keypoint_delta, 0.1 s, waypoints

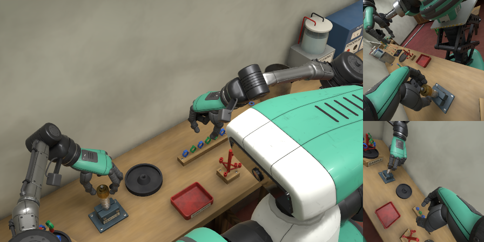R 55 783 763, 0 100 1, -86 -1 51, 17, tips 15 25 124, 15 69 126, 6 44 75, -10 40 66, -21 39 60. L -209 895 665, 0 100 0, -98 0 -19, 33, tips 15 -23 125, 23 -71 125, 6 -71 125, -10 -40 66, -22 -39 60. Base. Camera 1020, 0 70 72, 100 1 0

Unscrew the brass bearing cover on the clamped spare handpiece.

R499500500498500502505500498t500500500i499500500m500500499r500500500l500500500 L501500500502499514495500485t500500500i501499501m500500500r500500500l500500500 B500501500
